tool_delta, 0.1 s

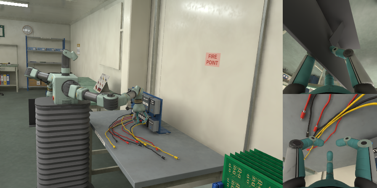R 17 527 1677, 11 99 -10, 69 0 73, 34, tips 0 -25 133, 22 13 133, -22 12 133. L -938 599 2451, -12 97 23, 41 25 -87, 0, tips 0 7 146, 5 -6 146, -4 -6 145. Base. Camera 650, 1 18 98, 100 -6 0

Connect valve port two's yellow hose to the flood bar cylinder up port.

R440474508502502519500t500500500i500500499m500500500 L500500496500500500558t500463468i461526451m538526454 B500500500
